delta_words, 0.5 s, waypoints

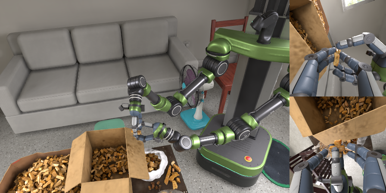R -76 775 751, 0 94 -34, 13 33 93, 49, tips 0 -33 145, 12 32 146, -12 32 147. L -77 782 744, -99 10 10, -6 -94 34, 5, tips 0 11 144, 12 -12 146, -12 -11 146. Camera 1078, -3 60 80, 100 5 0

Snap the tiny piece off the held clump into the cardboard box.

R left 18 down 4 away 2 tipnear 1 ccw 14 tipright 3 open 1t500500500i500500500m500500500 L right 0 close 5t500478489i500520490m500517492
